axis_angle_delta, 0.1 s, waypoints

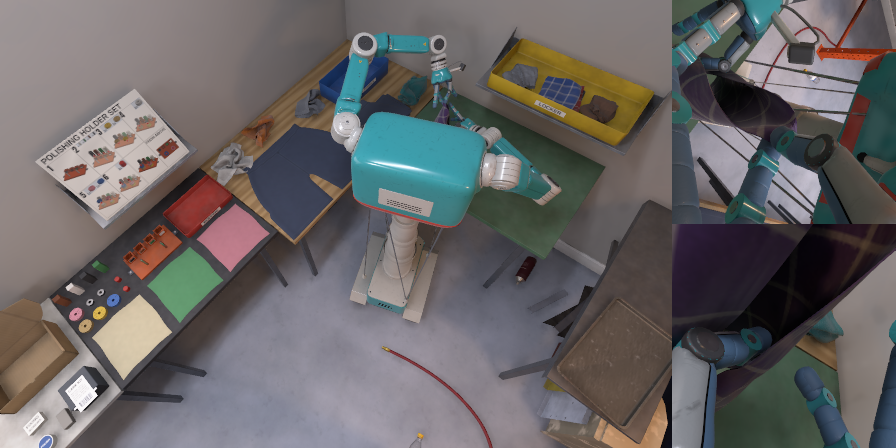R 428 -66 1043, 49 80 -34, 85 -52 -1, 26, tips 0 -20 123, 92 0 112, 0 19 123, -93 0 112. L 387 -28 1200, -50 -44 -75, -12 -82 56, 0, tips 0 -2 122, 83 0 119, 0 -8 128, -85 0 117. Base. Camera -792 -85 2350, 40 22 -89, 35 -93 -8

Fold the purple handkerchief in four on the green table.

right position: 0.2 -0.2 -0.7; rotation: 0.00 0.01 1.00 0.9; gripper: 2.6; thumb: 0.0 0.0 0.0; index: 0.3 0.0 -0.3; middle: 0.0 0.0 0.0; ring: -0.3 0.0 -0.2
left position: 0.0 0.0 0.0; thumb: 0.0 -1.3 -0.9; index: 0.1 0.0 0.0; middle: 0.0 2.9 -1.8; ring: 0.0 0.0 0.0
base: 0.0 0.0 0.0
